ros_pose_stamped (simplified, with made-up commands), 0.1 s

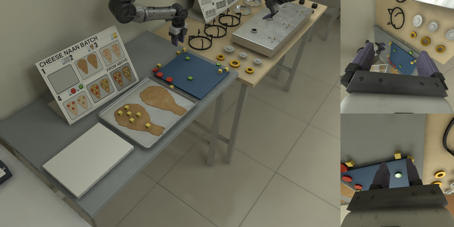R -24 -125 83, 0 0 -100, -39 92 0, 39. L 156 247 292, -64 -31 -71, 64 30 -71, 94. Base. Camera 1310 -779 1065, -63 29 -72, 41 91 1
right_pose: {position: {x: -0.0236, y: -0.1252, z: 0.0831}, orientation: {x: 0.199, y: -0.980, z: 0.000, w: 0.002}}
right_gripper: {position: 0.0387}
left_pose: {position: {x: 0.1561, y: 0.2473, z: 0.2915}, orientation: {x: -0.494, y: -0.781, z: 0.324, w: 0.203}}
left_gripper: {position: 0.0940}
base: {forward: 0.0000, left: 0.0000, turn_left: 0.000}

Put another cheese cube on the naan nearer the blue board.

right_pose: {position: {x: -0.0236, y: -0.1252, z: 0.0761}, orientation: {x: 0.199, y: -0.980, z: 0.000, w: 0.001}}
right_gripper: {position: 0.0393}
left_pose: {position: {x: 0.1562, y: 0.2475, z: 0.2916}, orientation: {x: -0.494, y: -0.781, z: 0.324, w: 0.203}}
